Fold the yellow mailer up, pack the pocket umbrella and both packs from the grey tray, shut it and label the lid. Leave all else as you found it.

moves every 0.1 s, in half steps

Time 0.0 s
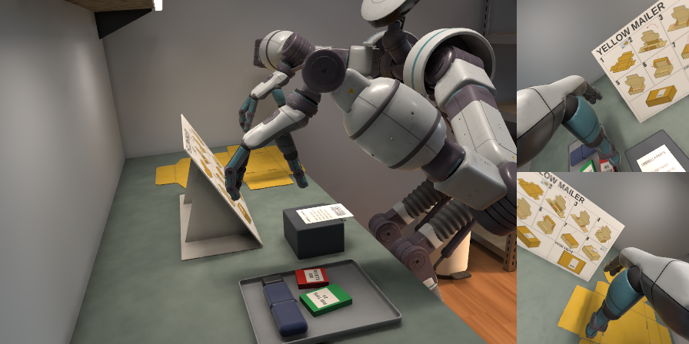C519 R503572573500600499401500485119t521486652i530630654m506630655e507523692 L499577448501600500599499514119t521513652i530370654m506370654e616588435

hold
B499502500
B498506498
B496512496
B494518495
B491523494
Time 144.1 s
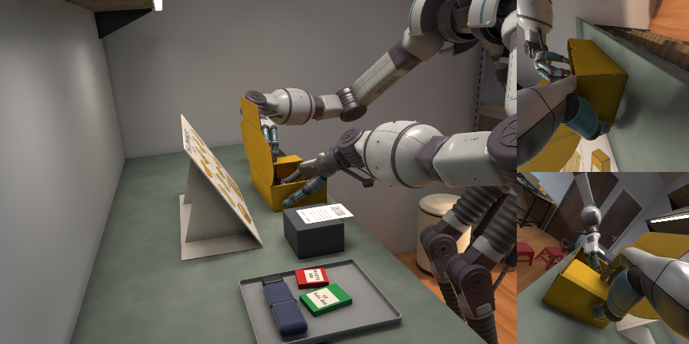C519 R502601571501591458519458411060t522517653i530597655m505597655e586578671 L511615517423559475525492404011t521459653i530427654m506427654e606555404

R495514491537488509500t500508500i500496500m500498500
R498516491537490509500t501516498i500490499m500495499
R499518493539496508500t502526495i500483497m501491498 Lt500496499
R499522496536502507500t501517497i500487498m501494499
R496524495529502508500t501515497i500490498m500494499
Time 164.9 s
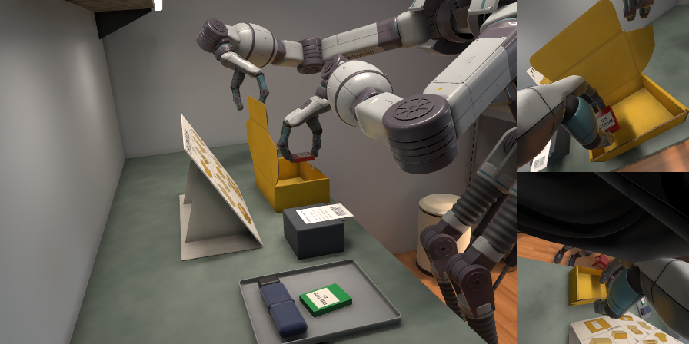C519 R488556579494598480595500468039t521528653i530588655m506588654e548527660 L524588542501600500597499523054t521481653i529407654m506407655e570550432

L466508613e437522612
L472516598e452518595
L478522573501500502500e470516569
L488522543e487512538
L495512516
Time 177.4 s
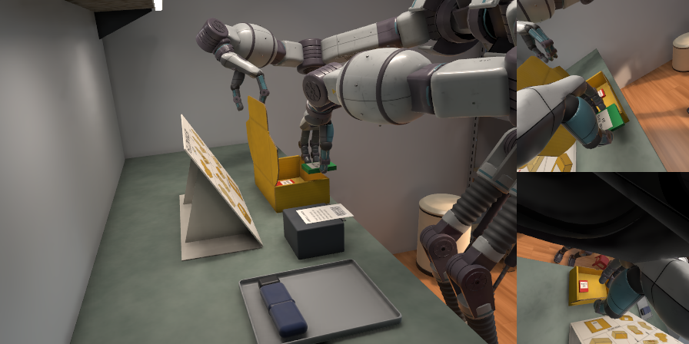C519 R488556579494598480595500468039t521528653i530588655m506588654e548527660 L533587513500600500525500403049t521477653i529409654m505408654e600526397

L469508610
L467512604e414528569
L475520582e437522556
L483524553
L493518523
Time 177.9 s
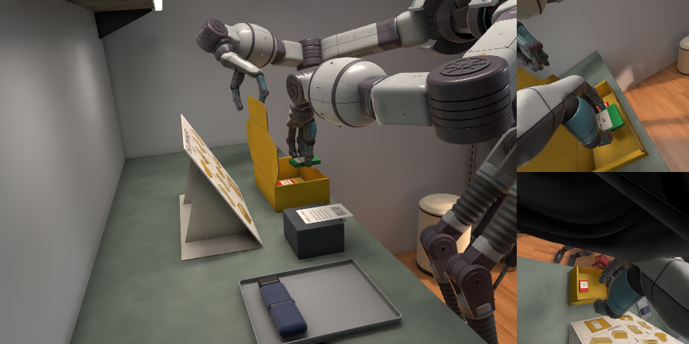C519 R488556579494598480595500468039t521528653i530588655m506588654e548527660 L526591539501600499524499403049t521477653i529409654m505408654e581533412

L498506507
hold
hold
L500502500501500502500
hold
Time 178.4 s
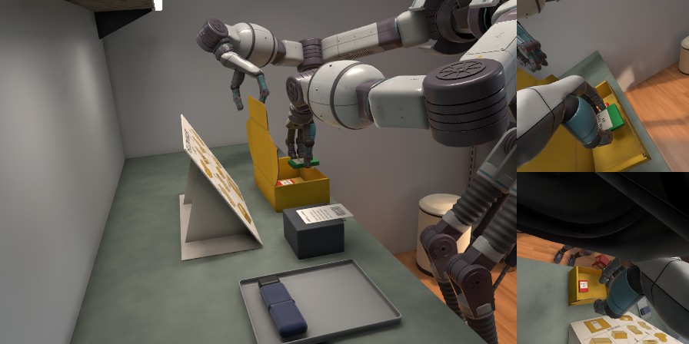C519 R488556579494598480595500468039t521528653i530588655m506588654e548527660 L526592540500600500524500403049t521477653i529409654m505408654e580533413

hold
L486538495
L471578492
L471608492e501542517
L476602496
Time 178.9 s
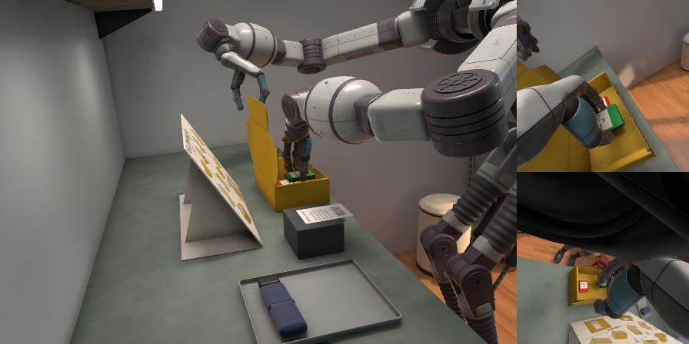C519 R488556579494598480595500468039t521528653i530588655m506588654e548527660 L522602539500600500524500403049t521477653i529409654m505408654e581539415

L489578499
L497550500
L500520500
L502510499t501473494i500517497m501508498
L500502500t500491499i500506500m500503500
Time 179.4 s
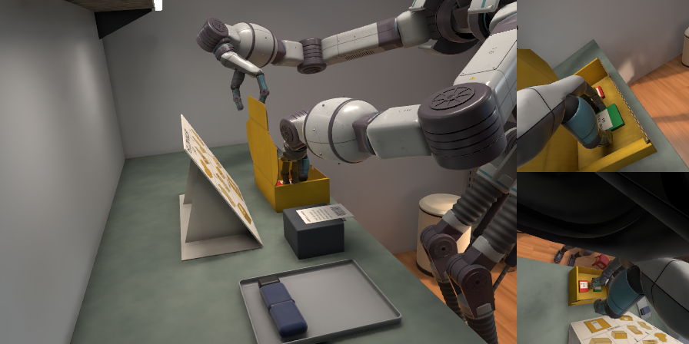C519 R488556579494598480595500468039t521528653i530588655m506588654e548527660 L520617538500600500524500403049t521478653i529409654m505408654e581544416

Lt500501500i500499500m499500500
Lm500499500
hold
L500500500t501500500i500499500m500499500
Lt500502500i500497500m500497500
Lt500504500i500496500m500496500
Lm500497500
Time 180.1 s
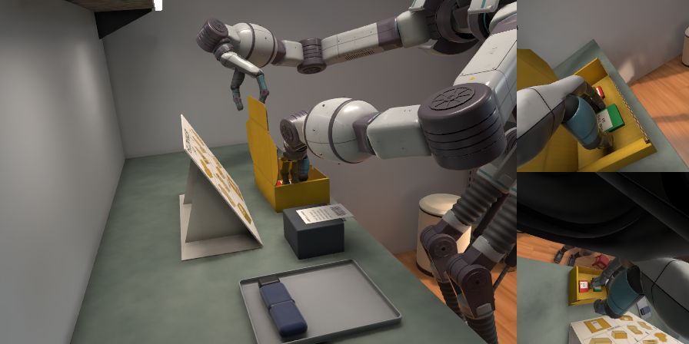C519 R488556579494598480595500468039t521528653i530588655m506588654e548527660 L520617538500600500524500403058t521482653i529404654m505403654e581544416

Lt500502500i500499500m500499500
Lt500499500
hold
Lm501500500
hold
Lt500499500i500499500
hold
L500486500
L500464500
L503436500
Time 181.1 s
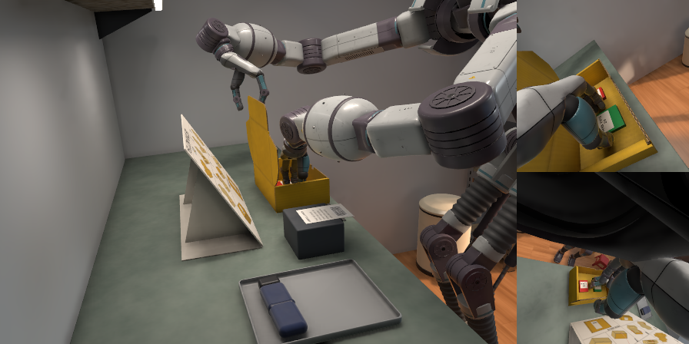C519 R488556579494598480595500468039t521528653i530588655m506588654e548527660 L520614538500600500524500403059t521482653i529402654m506402654e581543416

L512416503e493460488
L524408489e504454476
L536412462e527450456
L544430433499496498500e555454440
L543446411499488498500e576456428
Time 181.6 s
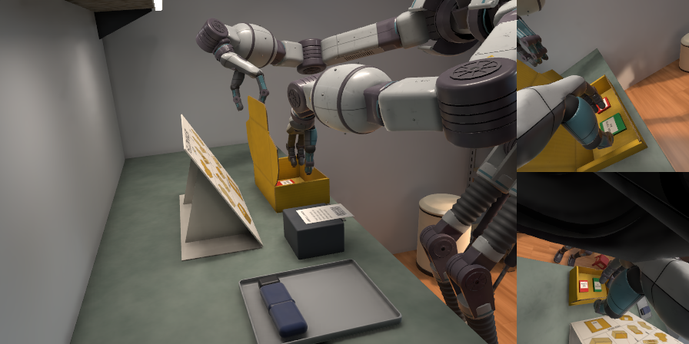C519 R488557579494598480595499468039t521528653i530588655m506588654e548527660 L525595534499600500524500403059t521482653i529402654m506402654e586532407

L541464400500478497500e594460425
L538480392502470499500e606464428
L531488390502466499500e612462433
L525494389500466500500
L516496387500464500500
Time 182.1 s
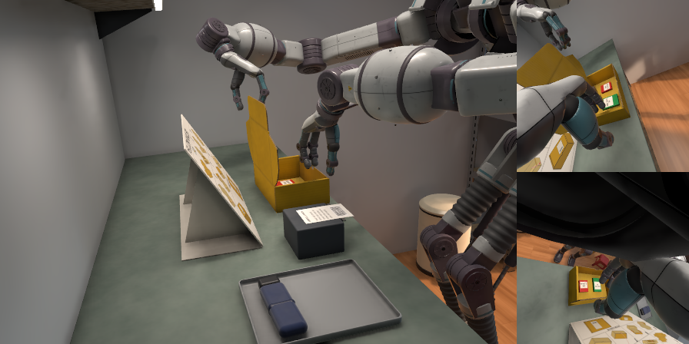C519 R488556579494598480595500468039t521528653i530588655m506588654e548527660 L535587505499600500548501412059t521482653i529402654m506402654e612522390

L507498385499464498500
L496496384499464498500
L487498386500464500500
L480500386500464500500
L474500388500464500500
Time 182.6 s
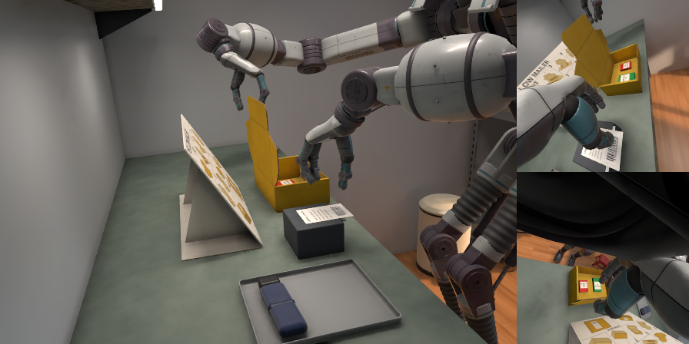C519 R488556579494598480595500468039t521528653i530588655m506588654e548527660 L534587477500600501573501432059t521482653i529402654m506402654e636514382

L470500389498464501500
L467500392498464501500
L464498391498464501500
L459500392500464500500
L458502393500464500500
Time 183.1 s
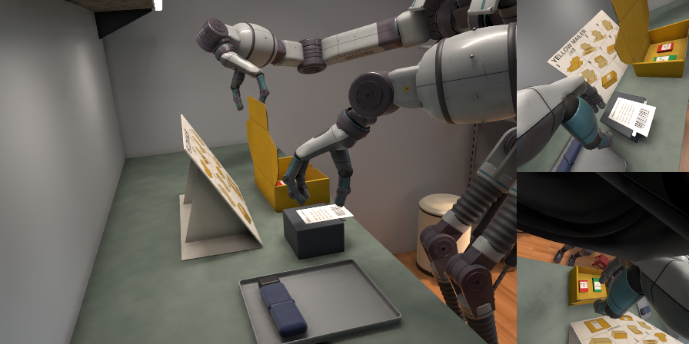C519 R488556579494598480595500468039t521528653i530588655m506588654e548527660 L526587449500600501591501458059t521482653i529402654m506402654e646509380

L456502395498464501500
L455502393498464501500
L455504393498464501500
L455508393498464501500
L455512396498464501500
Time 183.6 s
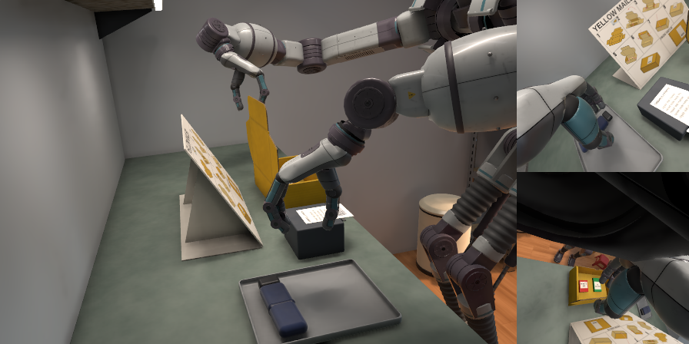C519 R488556579494598480595500468039t521528653i530588655m506588654e548527660 L515588422500600501599501488059t521482653i529402654m506402654e646508380

L455518396498464501500e483502501
L457526399498464501500
L461534414497464502500
L473542440498464501500
L487538470498472501500
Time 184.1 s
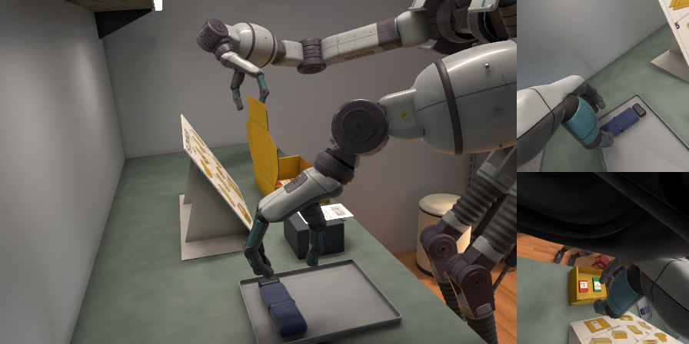C519 R488556579494598480595500468039t521528653i530588655m506588654e548527660 L505595400499600501598501519059t521482653i529402654m506402654e641511381

L494520489497484502500
hold
L501500504498500501500
hold
L500500500
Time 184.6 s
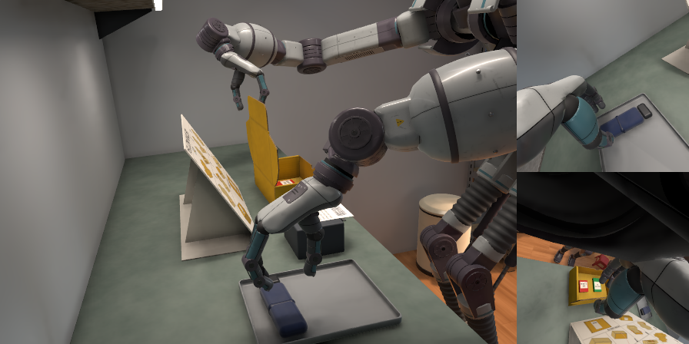C519 R488556579494598480595500468039t521528653i530588655m506588654e548527660 L505597398498600500597502526059t521482653i529402654m506402654e640512381

L498504501t500501500m500499500
L493518508
L487534515
L486546518
L487550515
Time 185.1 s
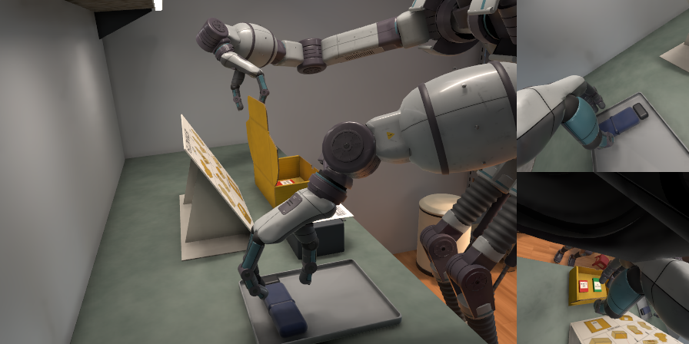C519 R488556579494598480595500468039t521528653i530588655m506588654e548527660 L502604401498600500597502525060t521482653i529402654m506401654e637514382

L493552508
L495550504500498500500
L498546504
L498540501t500498500i500501500m500501500
L497524500t500495500i500504500m500505500
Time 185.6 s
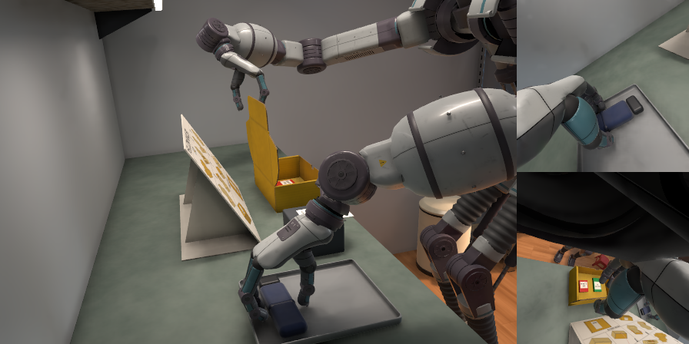C519 R488556579494598480595500468039t521528653i530588655m506588654e548527660 L501616402499600500596501526059t521482653i529403654m506402654e633519383

L496508498
L497500500t500495500i500505500m500505500
Lt500497500i500501500m499500500
Lt501489498i500506499m500502499
Lt502479496i500512498m500505499
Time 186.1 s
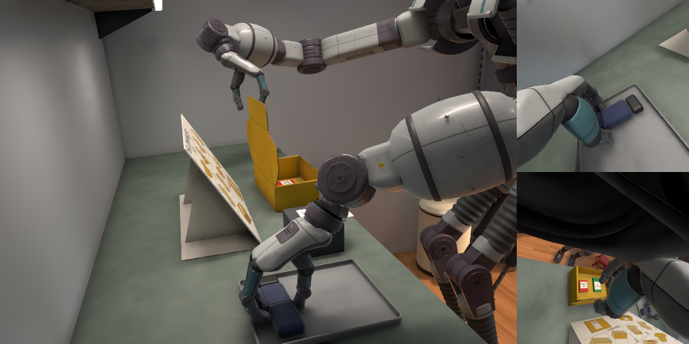C519 R488556579494598480595500468039t521528653i530588655m506588654e548527660 L501616402498600500596502526047t521475653i529408654m506407654e632520383

Lt503469492i500519496m500510498
Lt503470492i500520496
Lt503467491i500523495m500513497
hold
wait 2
L500480500
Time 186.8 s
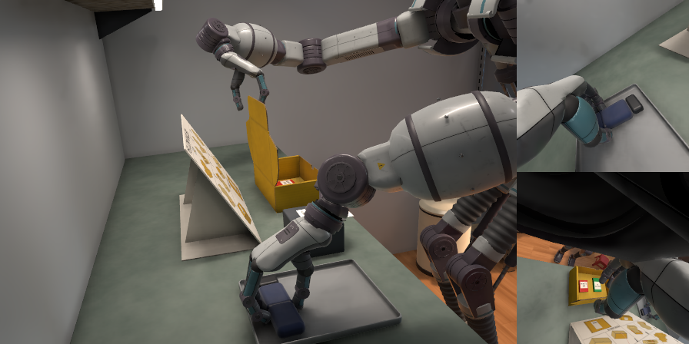C519 R488556579494598480595500468039t521528653i530588655m506588654e548527660 L501616402498600500596502526044t522474653i530410654m505409654e632520383

L502458506
L509432531
L518422562
L528422585
L535432594e514474495
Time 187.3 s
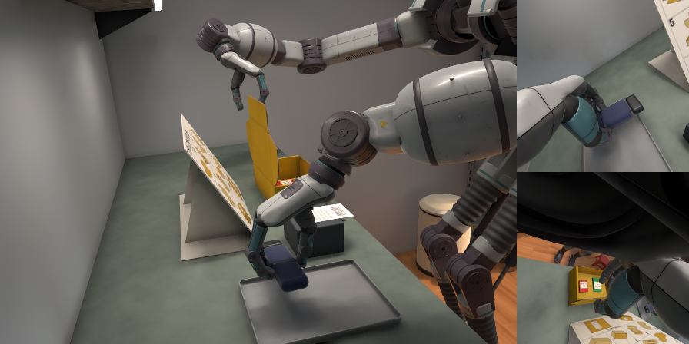C519 R488556579494598480595500468039t521528653i530588655m506588654e548527660 L505599414498600500596502526044t522474653i530410654m505409654e636515382

L543450601500502497500
L545460604
L551472605
L552478606
L555484607
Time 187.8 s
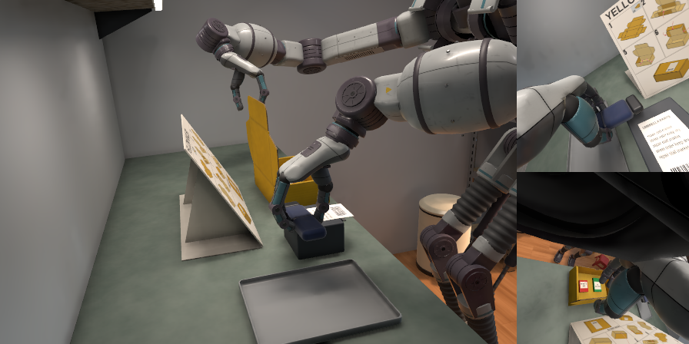C519 R488556579494598480595500468039t521528653i530588655m506588654e548527660 L517591440498600499597502526044t522474653i530410654m505409654e637513381

L555488609
L553492608
L550494610500502497500
L547496613e448526515
L541494615e433530522
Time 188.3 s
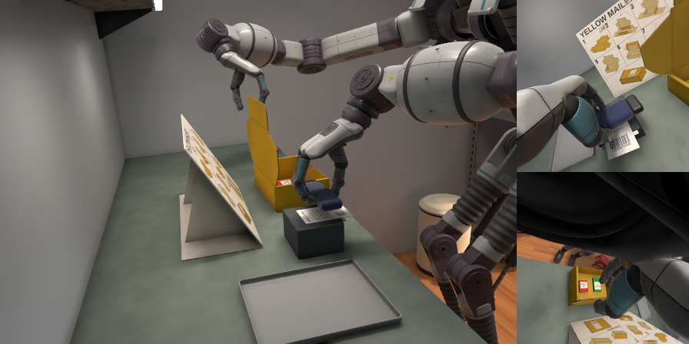C519 R488556579494598480595500468039t521528653i530588655m506588654e548527660 L530589467499600499597501525044t522474653i530410654m505409654e630518384

L534494615e421538529
L526496619e409546536
L516496619502502499500e398550549
L508496621e390554560
L498496621e384554572
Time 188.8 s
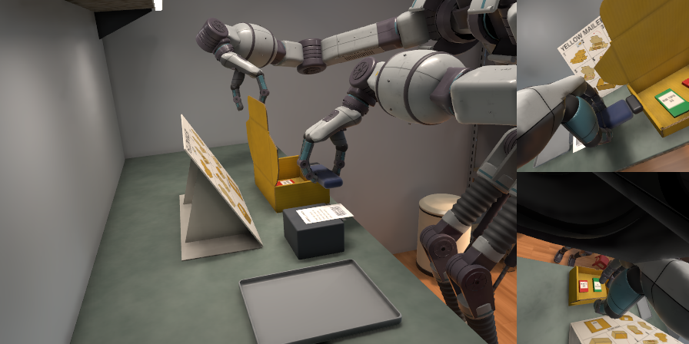C519 R488556579494598480595500468039t521528653i530588655m506588654e548527660 L535588497499600500597501524044t522474653i530410654m505409654e607530393

L488496621500500497500e381552585
L478498618e384546592
L471500616e391542597
L466500615500502500500e399536601
L463502615e407532605
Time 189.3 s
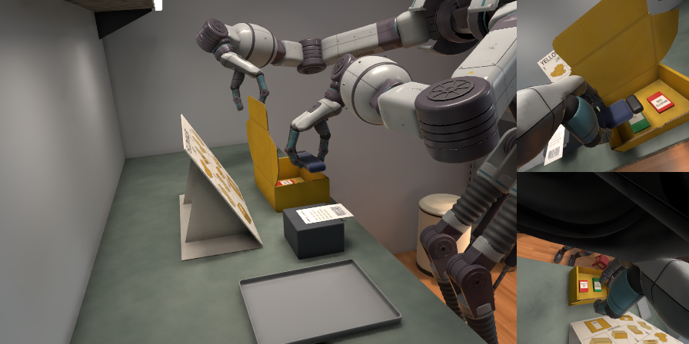C519 R488556579494598480595500468039t521528653i530588655m506588654e548527660 L529588524500600500597500524044t522474653i530410654m505409654e579541417

L462506613t502466490m501511497e417528608
L463512609e429526604
L471518586e450522582
L480524559
L490516526
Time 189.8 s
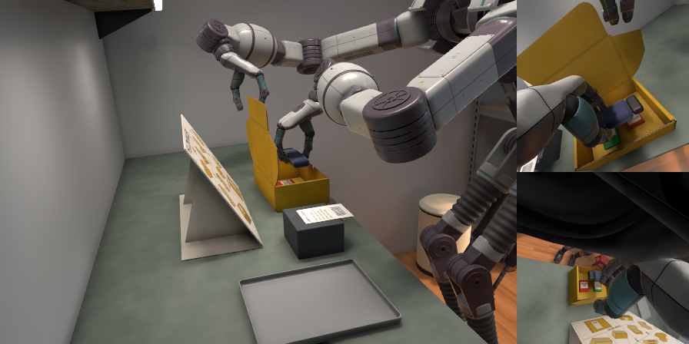C519 R488557580494598480595500468039t521528653i530588655m506588654e548527660 L521591547500600499597500524044t521474653i530410654m506409654e563547439

L498506507
hold
hold
hold
L486530488
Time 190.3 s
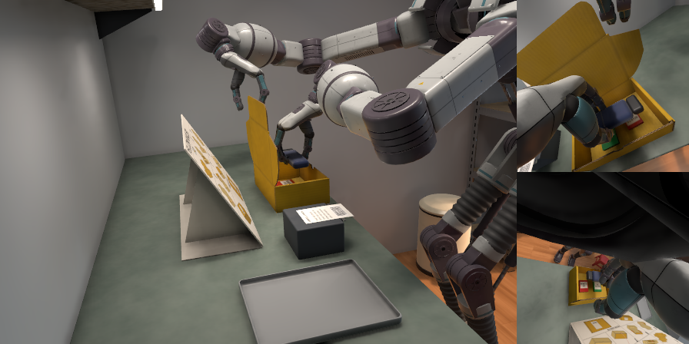C519 R488556579494598480595500468039t521528653i530588655m506588654e548527660 L520592548500600500597500524044t521474653i530410654m506409654e563548440

L473562475e523516477
L475588471e528524478
L481586479e525526486
L493570491e518526494
L498546497e513518497
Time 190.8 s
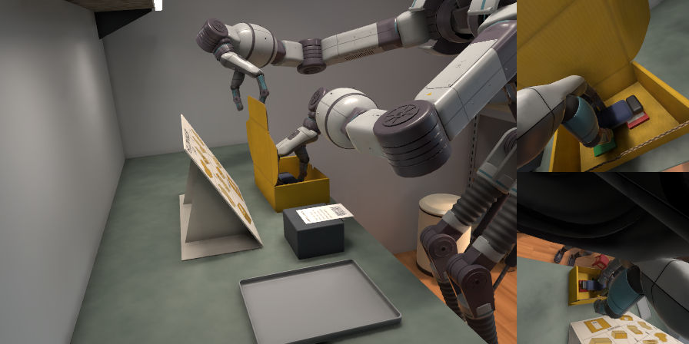C519 R488556579494598480595500468039t521528653i530588655m506588654e548527660 L516610544500600500597500524044t521474653i530410654m506409654e568553437

L500520500
L500508500t502474494i500517497m500509498
Lt501491498i500506499m500503499
Lt500501500i500499500m500499500
hold
